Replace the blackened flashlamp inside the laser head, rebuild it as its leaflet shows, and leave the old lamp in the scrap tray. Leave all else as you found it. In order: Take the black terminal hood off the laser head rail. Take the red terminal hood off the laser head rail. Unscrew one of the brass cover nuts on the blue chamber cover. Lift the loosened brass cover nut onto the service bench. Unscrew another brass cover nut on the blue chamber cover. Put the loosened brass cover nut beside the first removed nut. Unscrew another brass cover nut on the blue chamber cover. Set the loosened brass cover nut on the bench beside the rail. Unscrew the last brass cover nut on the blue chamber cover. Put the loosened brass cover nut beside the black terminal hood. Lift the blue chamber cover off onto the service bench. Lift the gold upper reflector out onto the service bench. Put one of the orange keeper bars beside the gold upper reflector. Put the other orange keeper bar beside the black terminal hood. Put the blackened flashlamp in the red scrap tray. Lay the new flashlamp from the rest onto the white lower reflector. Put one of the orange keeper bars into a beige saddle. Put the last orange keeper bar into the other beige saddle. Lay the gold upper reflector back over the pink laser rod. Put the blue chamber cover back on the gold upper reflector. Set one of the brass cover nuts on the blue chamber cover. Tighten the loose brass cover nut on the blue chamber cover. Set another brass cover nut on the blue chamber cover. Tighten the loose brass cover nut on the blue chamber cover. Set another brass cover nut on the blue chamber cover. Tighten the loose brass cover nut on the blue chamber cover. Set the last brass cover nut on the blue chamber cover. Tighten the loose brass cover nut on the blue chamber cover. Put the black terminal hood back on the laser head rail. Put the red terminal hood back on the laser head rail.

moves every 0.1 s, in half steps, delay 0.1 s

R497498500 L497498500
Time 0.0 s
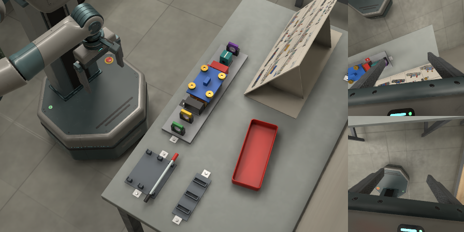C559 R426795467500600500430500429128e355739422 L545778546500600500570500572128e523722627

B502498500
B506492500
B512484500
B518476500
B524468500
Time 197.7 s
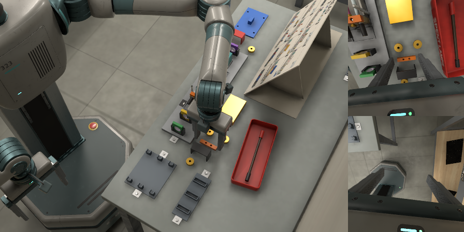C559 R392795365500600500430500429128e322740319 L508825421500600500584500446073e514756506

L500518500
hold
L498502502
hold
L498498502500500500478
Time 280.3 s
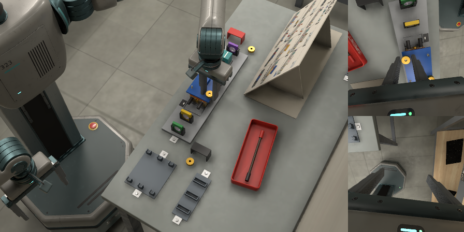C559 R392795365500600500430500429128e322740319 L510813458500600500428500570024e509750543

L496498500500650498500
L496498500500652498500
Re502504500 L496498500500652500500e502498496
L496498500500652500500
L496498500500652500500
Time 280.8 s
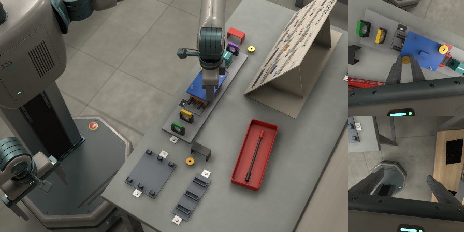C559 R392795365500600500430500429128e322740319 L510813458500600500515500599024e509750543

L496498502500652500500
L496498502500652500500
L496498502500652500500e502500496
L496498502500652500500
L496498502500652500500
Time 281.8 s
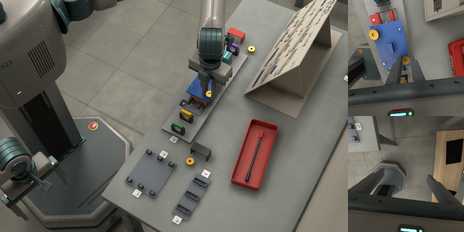C559 R392795365500600500430500429128e322740319 L510813458500600500568500427024e509750543

L498498502500652500500e502500496
L498498502500652500500
L498498502500654500500
L498498502500654500500e502500498
L498498500500654500500
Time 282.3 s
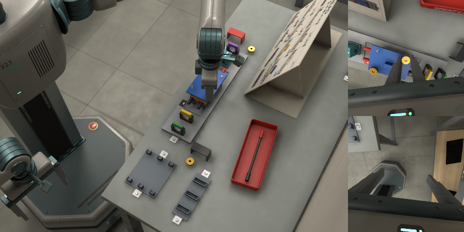C559 R392795365500600500430500429128e322740319 L510813458500600500470500405024e509750543

L498498500500654500500
L498498500500654500500e502500498
L498500500500644500500
L498500500500602500500
L498498502500556500500
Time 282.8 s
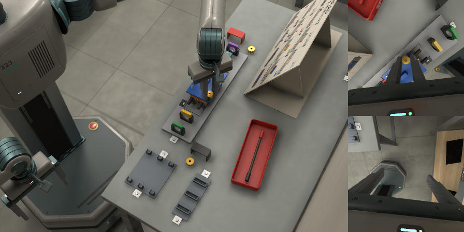C559 R392795365500600500430500429128e322740319 L510813458500600500402500478025e510750543

hold
hold
hold
L498498500500502498511
hold
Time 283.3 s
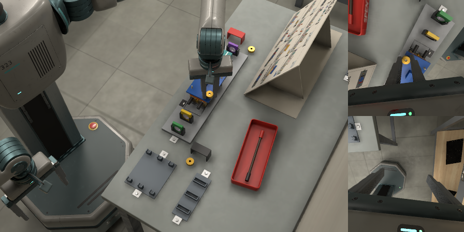C559 R392795365500600500430500429128e322740319 L510813458500600500400500493024e509750543

hold
L498490500
L496476500
L498466502500498500500
L500464506500494500500
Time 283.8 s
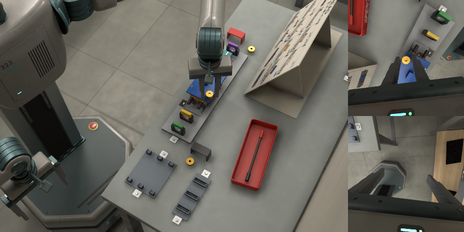C559 R392795365500600500430500429128e322740319 L510811458501600500400501493035e510750543

L511474519500472500500
L524484539500440500500
L544492563500408500500e479494557
L559496587500386500503
L572498604500374500500
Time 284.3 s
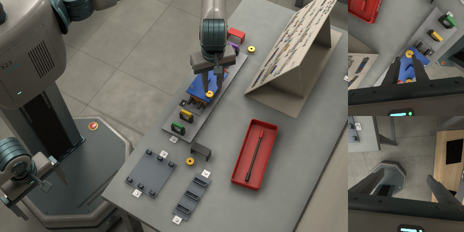C559 R392795365500600500430500429128e322740319 L515807465500600500408501460035e507748551

L577498612500368500500
L579498613500368500500
L579498613500368498500
L577498612500368498500
L577498614502366498500
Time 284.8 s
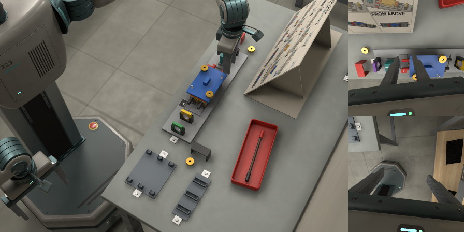C559 R392795365500600500430500429128e322740319 L531807487500600500476500403038e499749567

L577508612502368500500
L575522608502370500500
L568544598502378500500
L557564585502388498500
L542566562502414498500
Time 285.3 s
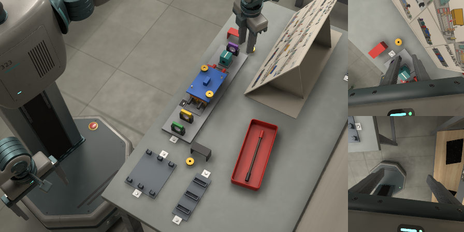C559 R392795365500600500430500429128e322740319 L546812509499600500563501422038e493750575

L524554539500444498500
L511530517500472498500
hold
L498502502
hold
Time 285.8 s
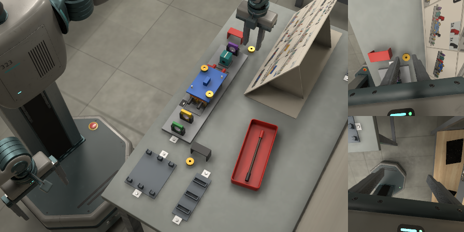C559 R392795365500600500430500429128e322740319 L551821515499600500584501446038e492751576

hold
hold
L498512498
L498526498500500498500
L498534498
L498530498
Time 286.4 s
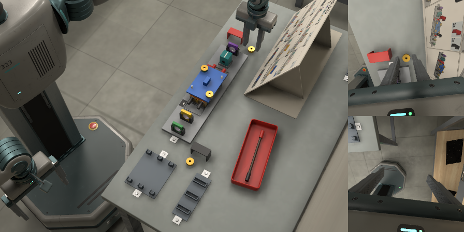C559 R392795365500600500430500429128e322740319 L551824515500600500584500446038e492751576

L498518498
L496508498500500500475
hold
hold
hold
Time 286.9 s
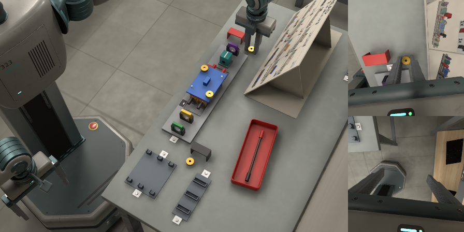C559 R392795365500600500430500429128e322740319 L551827515500600500584500446024e492752576

L498494500
L496480500500496500500
L494460496500488500500
L485426485500456500500
L476402469500424500500
Re502502502 L463404454500396500500e511484485
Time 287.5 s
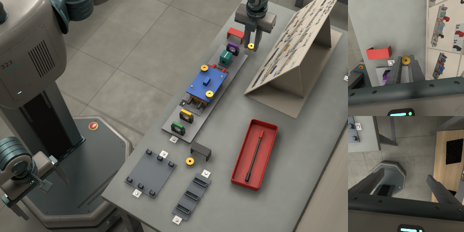C559 R392795365500600500430500429128e322740319 L550818513500600500593500464024e492751576

L452424443500384500500
L446450435500382500500
L444472429500382502500
L442488427500382502500
L441496425500380502500
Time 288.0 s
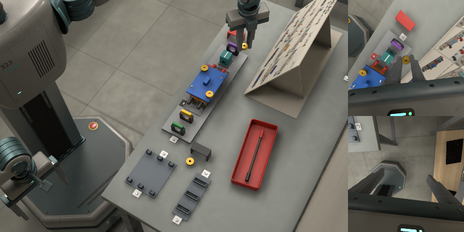C559 R392795365500600500430500429128e322740319 L540808500500600500590500543024e495749572

L439498425500380500500
L439498425498378500500e524496461
L439496425498378500500e524494459
L440496427498378500500e525494456
L446498433498376500500e523498455
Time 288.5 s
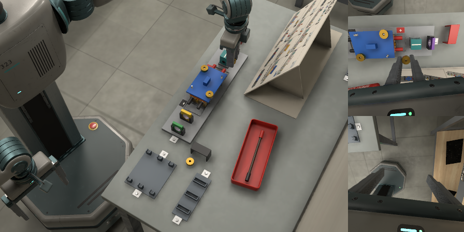C559 R392795365500600500430500429128e322739319 L528808485500600500527500596024e500748565

L452498443498372502500e520498459
L463498456498366502500
L476496471498362500500
L485496485500356500500
L492498494500354500500
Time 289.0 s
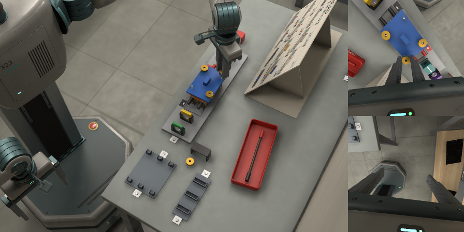C559 R392795365500600500430500429128e322740319 L522808476500600500439500579024e503748559

L496498498500366500500
L498498500500392500500
L498498500500426500500e500496498
hold
hold
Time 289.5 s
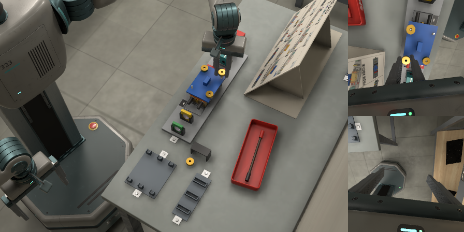C559 R392795365500600500430500429128e322740319 L521808476499600500402499520024e503748559

L498496500500496498500
L498496500500498498500
hold
hold
L498510500
L498520500500502500500
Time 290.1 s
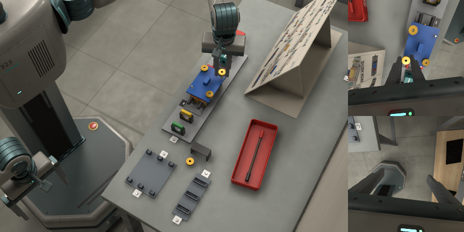C559 R392795365500600500430500429128e322740319 L521808476500600500402500517024e503748559

L498526500
L498520500
L498512500
hold
hold
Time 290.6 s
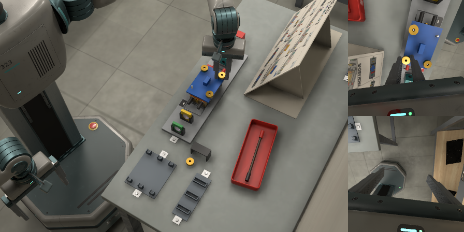C559 R392795365500600500430500429128e322740319 L521812476500600500402500518024e503749559

L496500500500548500500
L496500500500596500500
L496500500500634500500
Re502504500 L496500500500648500500e502498496
L498498500500652500500
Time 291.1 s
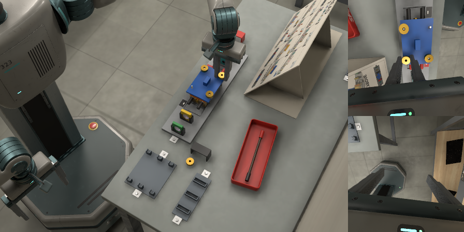C559 R392795365500600500430500429128e322740319 L521812476500600500422500563024e503750559

L498498500500652500500
L498498500500652500500
L498498500500652500500
L498498500500652500500e504498496
L498498500500652500500
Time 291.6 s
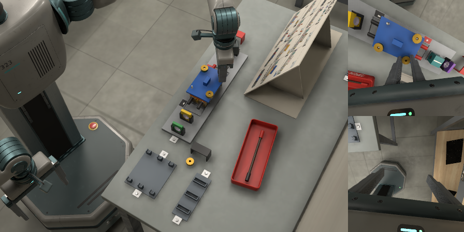C559 R392795365500600500430500429128e322740319 L521812476500600500518500598024e503750559

L498498500500652500500
L498498500500652500500
L498498500500652500500
Re500502500 L498498500500652500500e502498496
L498498500500652500500
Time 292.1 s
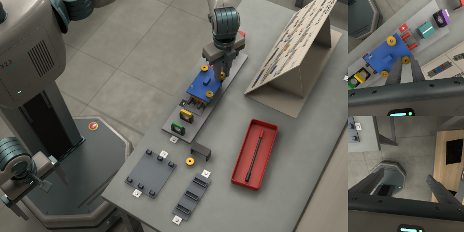C559 R392795365500600500430500429128e322740319 L521812476500600500595500532024e503750559

L498498500500652500500
L496498500500652500500
L496498500500652500500
L496498500500652500500e504500498
L496498500500652500500
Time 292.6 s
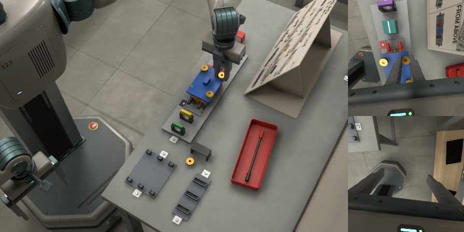C559 R392795365500600500430500429128e322740319 L522812476500600500580500441024e503750559

L496498500500652500500
L496498500500652500500
Re502504500 L496498500500652500500e502496498
L496498500500652500500
L496498500500646500500
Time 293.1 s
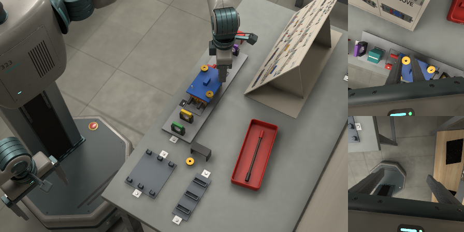C559 R392795365500600500430500429128e322740319 L522812476500600500476500403024e503750559

L496498500500576500500
L496498500500484500510
L496498500500402500500
L498498500500364500500
L498498500500350500500e504496498
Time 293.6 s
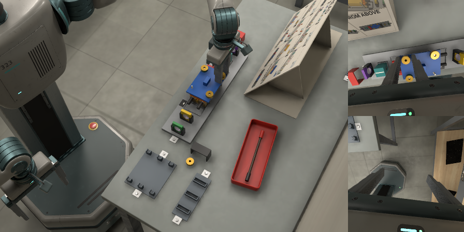C559 R392795365500600500430500429128e322740319 L521812476500600500462500408034e503750559

L498498500500348500500
L498496500500348500500
L498498500500348500500
L498498500500348500500
Re500502500 L498498500500348500500e502496496
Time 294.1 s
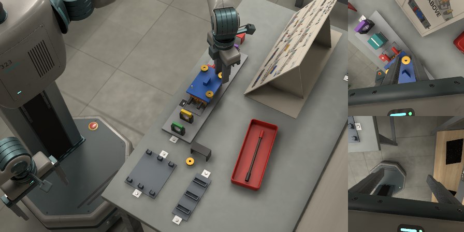C559 R392795365500600500430500429128e322740319 L521812476500600500562500422034e503750559

L498498500500348500500
L498496502500348500500
L496496502500348500500
L496498502500348500500
L496498500500348500500
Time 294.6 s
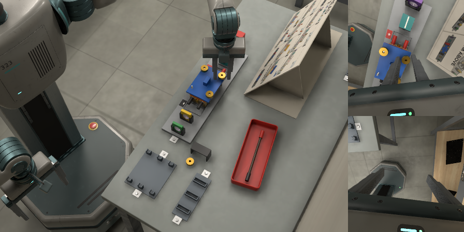C559 R392795365500600500430500429128e322740319 L521812476500600500599500517034e503750559

L498498500500348500500e506498494
L498498500500348500500
L498498500500348500500
L498498500500348500500
Re502504500 L498498500500348500500e502496496
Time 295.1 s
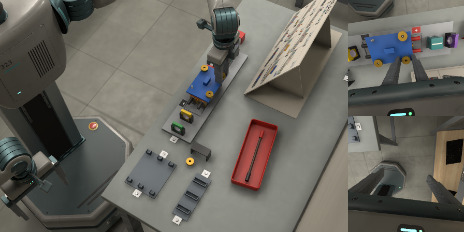C559 R392795365500600500430500429128e322740319 L521812476500600500533500594034e503750559

L498498500500348500500
L498496500498348500500
L496496500498348500500
L498498500498348500500
L498498500500350500500
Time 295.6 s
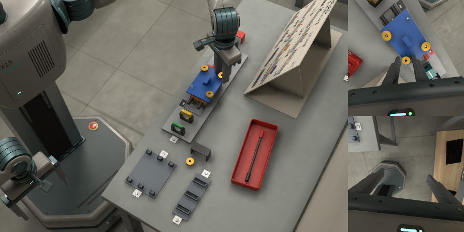C559 R392795365500600500430500429128e322740319 L521812476500600500433500574034e503750559

L498498500500408500500
Re502504500 L498498500500500500500e502496496
L498498500500584500479e502494496
L498498500500632500500
L496498500500648500500
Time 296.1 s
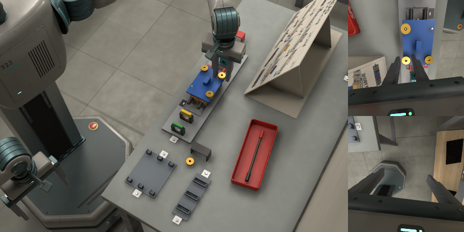C559 R392795365500600500430500429128e322740319 L521812476500600500418500557024e503749559

L496498500500652500500
L498498500500652500500
L498498500500652500500e504500496
L498498500500652500500
L498498500500652500500
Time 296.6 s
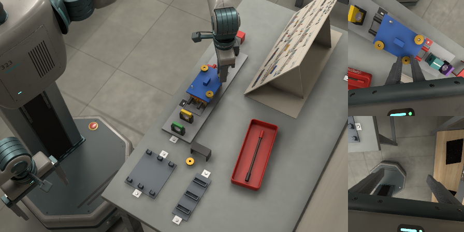C559 R392795365500600500430500429128e322740319 L521812476500600500509500600024e503750559

L498498500500652500500
Re502504500 L498498500500652500500e502498496
L498498500500652500500
L498498500500652500500
L498498500500652500500
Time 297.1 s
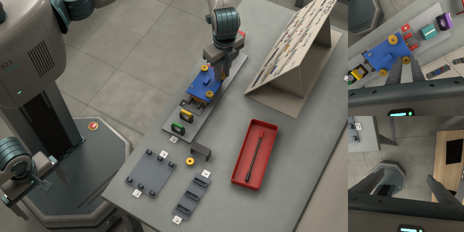C559 R392795365500600500430500429128e322740319 L521812476500600500592500540024e503750559

L498498500500652500500
L496498500500652500500e502498498
L496498500500652500500
L496498500500652500500
L496498500500652500500
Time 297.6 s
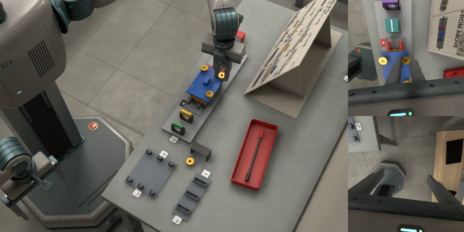C559 R392795365500600500430500429128e322740319 L521812476500600500579500439024e503750559

L496498500500652500500
Re500502500 L496498500500652500500e502498496
L496498500500652500500
L496498500500652500500
L496498500500652500500
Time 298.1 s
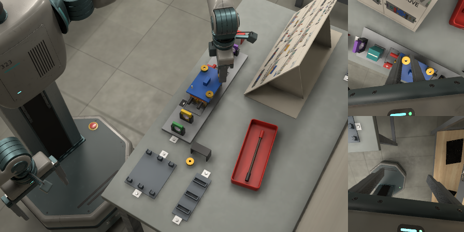C559 R392795365500600500430500429128e322740319 L522813476500600500485500401024e503750559

L496498500500630500500
L496498500500586500500
L496498500500542500500
hold
hold
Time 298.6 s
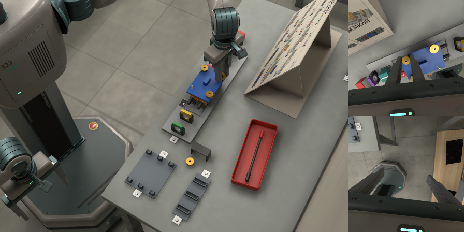C559 R392795365500600500430500429128e322740319 L521813476500600500425500434024e503750559

hold
L496498500500452500510e504496496
L496498500500404500500
L496498500500364500500
L498496500500352500500
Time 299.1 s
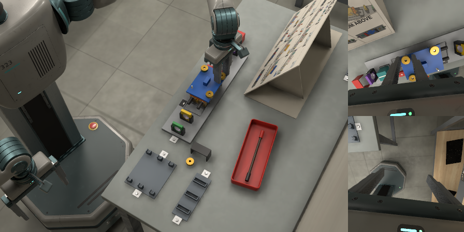C559 R392795365500600500430500429128e322740319 L521813476500600500447500415034e503750559

L500498500500350500500e504498496
L500498500500348500500
L498498500500348500500
L498498500500348500500
Re500502500 L496496500500348500500e502498496
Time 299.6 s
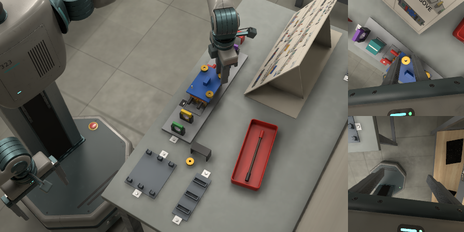C559 R392795365500600500430500429128e322740319 L521813476500600500548500412034e503750559

L498498500500348500500
L498498500500348500500
L498498502500348500500
L498498502500348500500
L496498502500348500500e504498496
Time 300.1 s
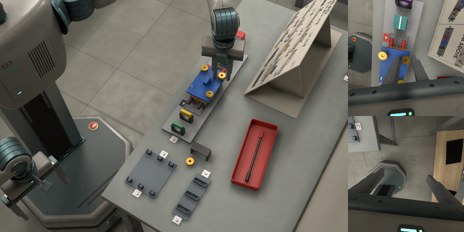C559 R392795365500600500430500429128e322740319 L521813476500600500600500499034e503750559

L496498500500348500500
L498496500500348500500
L498498500500348500500
Re502504500 L498498500498348500500e502496498
L498498500498348500500
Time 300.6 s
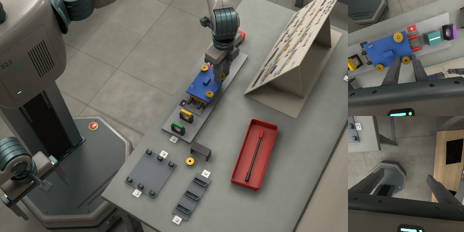C559 R392795365500600500430500429128e322740319 L521813476500600501549499587034e503750559

L498496500498348500500
L496498500500348500500
L498498500500348500500
L498498500500348500500e504498496
L498498500500348500500
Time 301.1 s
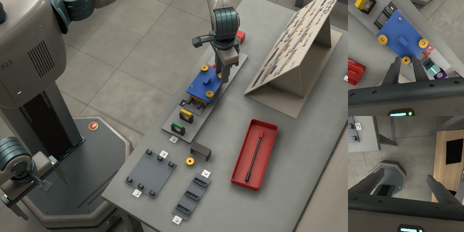C559 R392795365500600500430500429128e322740319 L521813476500600500447500585034e503750559

L496498500500354500500
L496498500500426500500
L498498500500518500479
L498498500498598500500
Re500502500 L498498500500636500500e500496498
